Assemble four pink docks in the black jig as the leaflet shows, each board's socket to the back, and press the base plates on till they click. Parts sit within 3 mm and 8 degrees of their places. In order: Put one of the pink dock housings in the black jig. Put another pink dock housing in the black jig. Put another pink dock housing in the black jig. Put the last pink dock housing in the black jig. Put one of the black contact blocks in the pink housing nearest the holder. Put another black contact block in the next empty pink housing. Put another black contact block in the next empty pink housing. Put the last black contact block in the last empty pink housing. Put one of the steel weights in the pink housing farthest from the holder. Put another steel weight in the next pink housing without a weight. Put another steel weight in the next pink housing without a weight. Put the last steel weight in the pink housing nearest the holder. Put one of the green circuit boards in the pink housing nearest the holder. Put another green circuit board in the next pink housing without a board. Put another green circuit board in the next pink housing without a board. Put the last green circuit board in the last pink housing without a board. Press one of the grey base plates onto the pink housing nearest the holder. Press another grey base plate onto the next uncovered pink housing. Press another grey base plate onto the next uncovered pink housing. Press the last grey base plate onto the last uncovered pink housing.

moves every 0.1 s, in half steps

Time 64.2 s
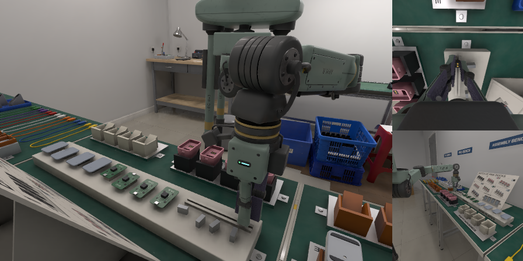C523 R521567319500600500448500415010e586518380

R501462501
R509444517
R521438539
R541456571
R555482597
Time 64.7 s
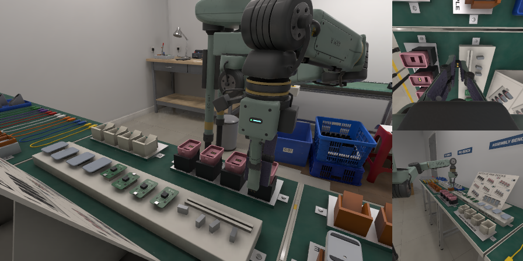C523 R528555329500600499448499415010e592512386

R561498608
R559502604
R549504589
R537506567
R523510540
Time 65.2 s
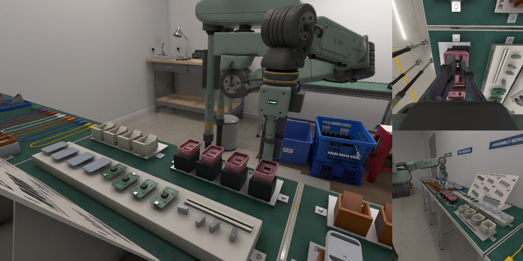C523 R540555352500600499448499415010e610513404

R511512521
hold
R500504503
hold
hold
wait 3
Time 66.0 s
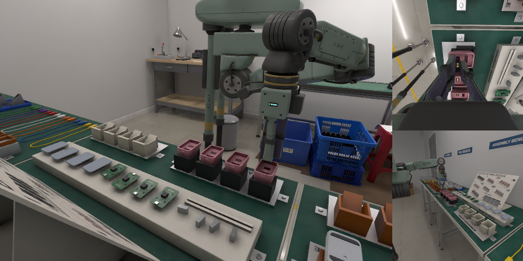C523 R541557354500600500448500415010e612514406

R501506499
R501514499
R501518499
R500518500
R500516500
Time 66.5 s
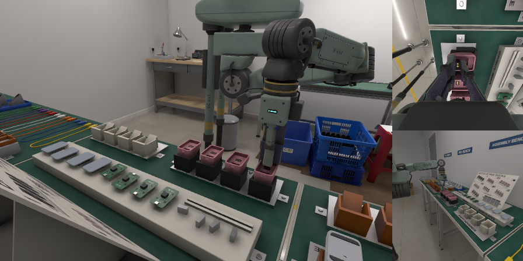C523 R541561353500600500448500415010e612516406

R500510500
R500504500
R500502500
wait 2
R500502500500500500511
R500500500
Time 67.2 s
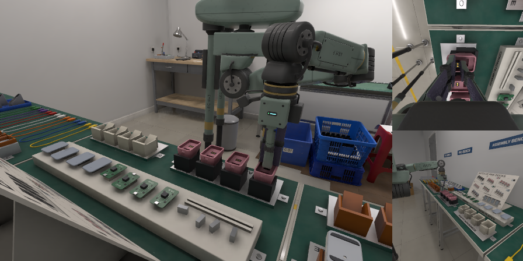C523 R541561353500600500448500415010e612517406

hold
hold
hold
hold
R498496496500502500496
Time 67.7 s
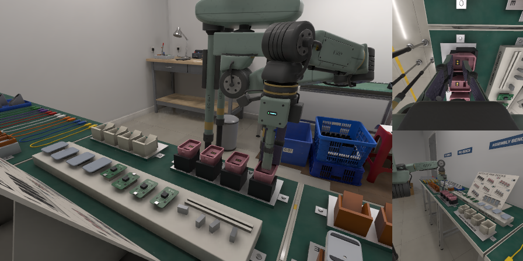C523 R541561353500600500448500415021e612517406

R492484488
R480478468500520500500
R465482443500550500500e459474456
R453492424500576500500e444474443
R449496420499586499500
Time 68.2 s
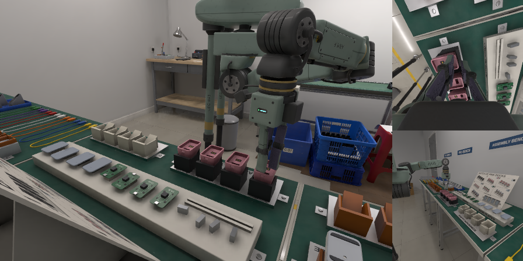C523 R534557342500600501423500436017e604512397

R449500420497588500500
R449502417499592501500
R450502418500590500500
R449502420500588500500
R456510432497576500500
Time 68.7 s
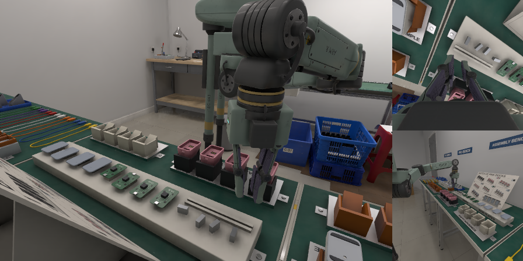C523 R521557321500600501401500512017e585516380

R467518445497562500500
R479520464497540500500
R491518483497520500500
R497514494
R500508500500502500500
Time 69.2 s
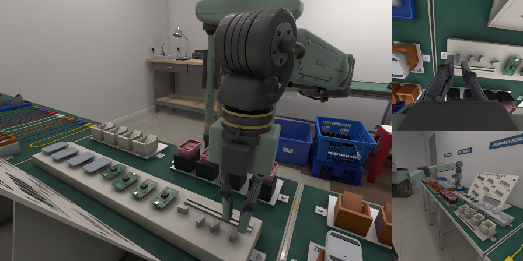C523 R516561313500600500410500544017e577519376

R500502500
hold
hold
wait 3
R500508500
R500518500
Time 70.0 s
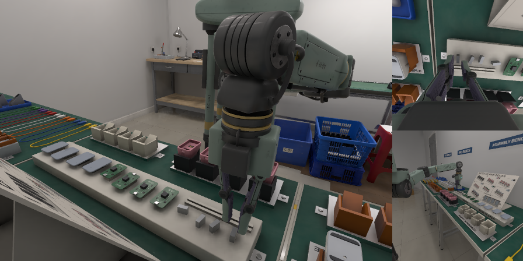C523 R516562313500600500410500544017e577520376

R499526499500502500500
R499530499
R500524500
R500516500
R500506500
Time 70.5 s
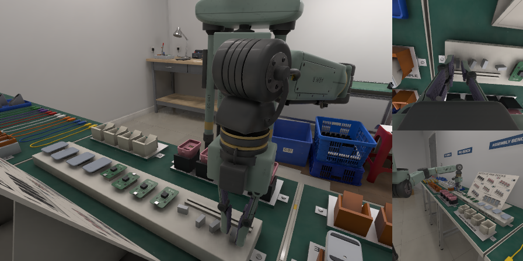C523 R515568312500600500411500545017e578523375

R500502500
R500500500500500500491
hold
hold
hold
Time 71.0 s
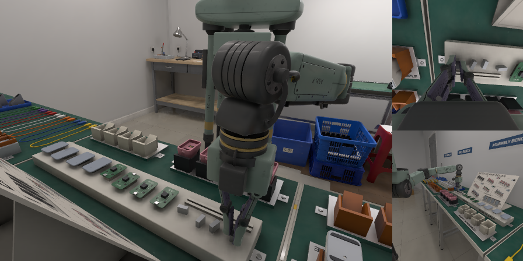C523 R515569313500600500411500545008e578523375

hold
hold
R500500500500500500497
hold
hold
hold
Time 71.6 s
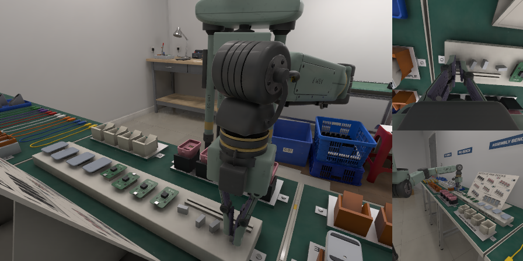C523 R515569313500600500411500545008e578523375

hold
R500484500
R501464501500494500500
R507444510500470500500
R515436525500444500500
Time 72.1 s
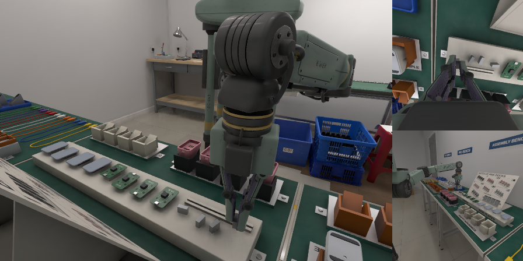C523 R516560314500600500405500531008e578519376

R530452550500424500500e545442542
R547474573500410500500e570444560
R556490584500404500500e579460568
R556498587501404501500
R551502586501408501500e572490567
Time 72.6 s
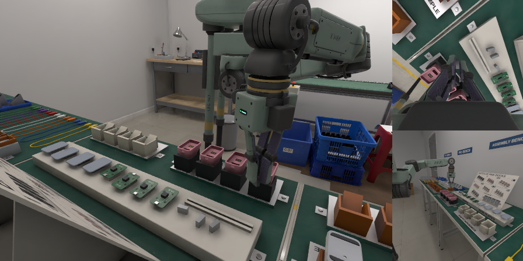C523 R529555333500600499413500452008e595508391

R553502584501410501500e565490568
R545504572501426501500e553490563
R533506555503446500500
R521510536503470500500
R511510518503488500500
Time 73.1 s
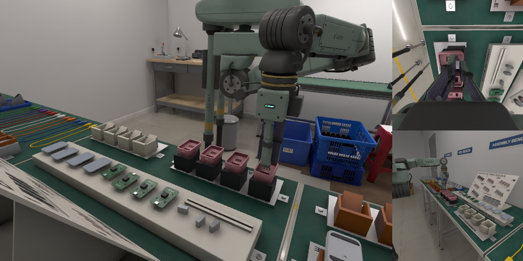C523 R538556348500600499447500415008e607505405

R503508506
hold
R500500500
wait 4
R500506500
R500514500
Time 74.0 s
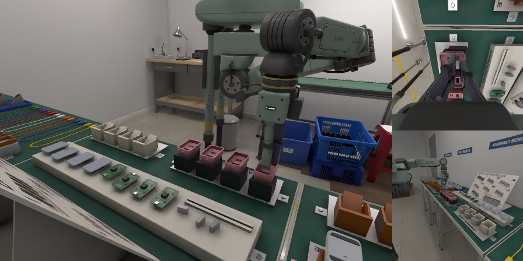C523 R538557349500600500448500415008e608506405

R500518500
R500516500
R500514500
R500510500
hold
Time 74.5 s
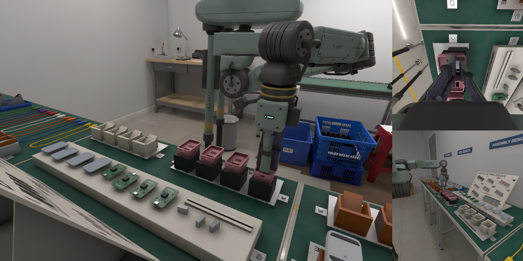C523 R538561349500600500448500415008e608508405

R500502500
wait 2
R500502500500502500509
R500500500
R500500500500500500500
hold
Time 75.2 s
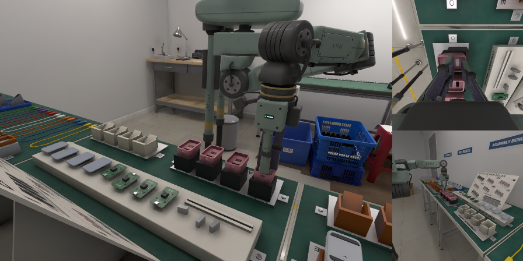C523 R538561349500600500447500415016e608508405

hold
hold
R498496496
R491484489500498500500
R473478470500484500500
R451482444500458500500
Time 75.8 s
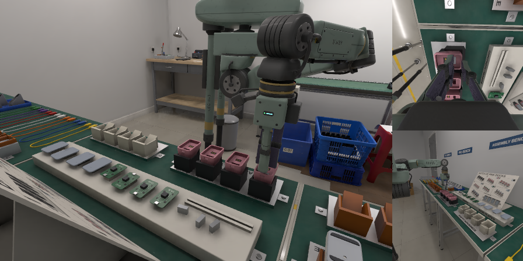C523 R536558346500600500451500413017e606506402

R433490422500434500500
R425496414500422500500e419504422
R423500412497418500500e416512425
R423502412497416500500
R426510415497418500500
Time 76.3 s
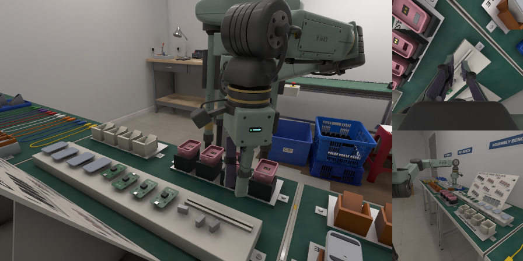C523 R517557324500600501518501402017e583505384

R438528429497426500500
R457542449497438500500
R479548472497454500500
R491544489497470500500
R498532496499484501500
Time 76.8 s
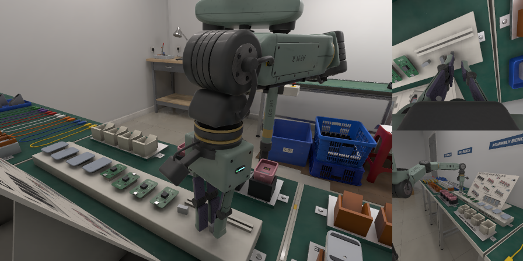C523 R506567312500600500563500423017e570508376

R500518500500494500500
hold
hold
hold
hold
hold
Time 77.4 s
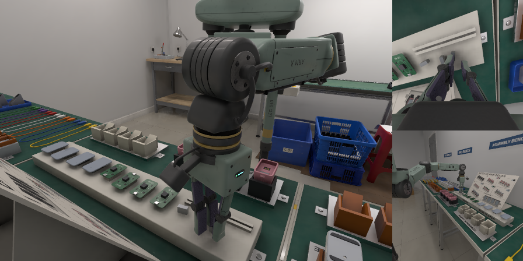C523 R506568312500600501566500425016e570509376

hold
hold
R501494499500498500500
R501476501500492500500
R493450513497484500500
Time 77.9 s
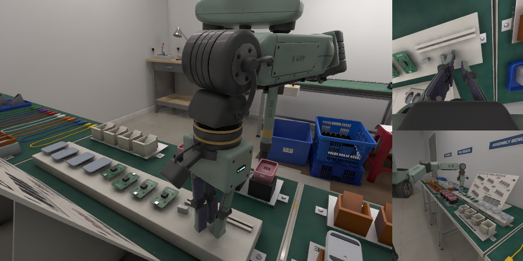C523 R506565313500600501569501427017e570508376

R485440525497480500500
R480466533500480500500e505488507
R479502535500482500500e510514498
R487522523500488500500e510520495
R493520510500494500500
